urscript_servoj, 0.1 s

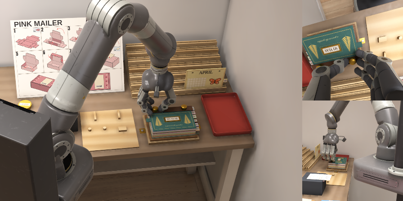R joints 26 29 13 111 -22 48 -127, 547 -135 84, 0 0 -100, -29 96 0, 23, tips 0 -24 176, 30 17 177, 0 22 178, -30 17 177. Torso joints 687. Base. Camera -728 -589 1363, 69 26 -68, 40 -91 6
servoj([0.4510, 0.5091, 0.2196, 1.9345, -0.3823, 0.8324, -2.2172])
rq_move(217)
set_thumb([0.000, -0.024, 0.176])
set_index([0.030, 0.017, 0.177])
set_middle([0.000, 0.022, 0.178])
set_ring([-0.030, 0.017, 0.177])
set_torso([0.687])
set_base([0.000, 0.000, 0.0000])

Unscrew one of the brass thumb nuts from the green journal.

servoj([0.3637, 0.5022, 0.1139, 1.9341, -0.3014, 0.8270, -1.8098])
rq_move(204)
set_thumb([0.000, -0.028, 0.176])
set_index([0.030, 0.024, 0.178])
set_middle([0.000, 0.026, 0.179])
set_ring([-0.030, 0.023, 0.178])
